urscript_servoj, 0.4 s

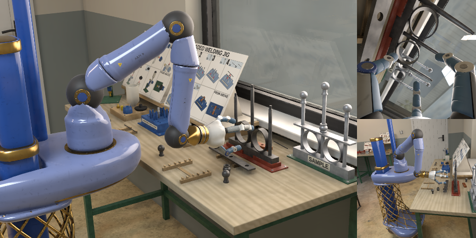R joints 27 52 -6 138 -37 -90 -1, 530 -128 121, 98 9 -18, 18 1 98, 88, tips 0 -52 147, 45 26 146, -44 26 147. Torso joints 526. Base. Camera -398 -1481 710, 44 84 -31, 88 -47 -5
servoj([0.4733, 0.9007, -0.1127, 2.4064, -0.6379, -1.5679, -0.0165])
rq_move(98)
set_thumb([0.000, -0.052, 0.147])
set_index([0.045, 0.026, 0.146])
set_middle([-0.044, 0.026, 0.147])
set_torso([0.526])
set_base([0.000, 0.000, 0.0000])

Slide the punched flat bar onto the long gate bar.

servoj([0.2553, 0.4639, -0.1170, 2.4678, -0.4544, -0.7472, 0.1537])
rq_move(96)
set_middle([-0.045, 0.026, 0.147])
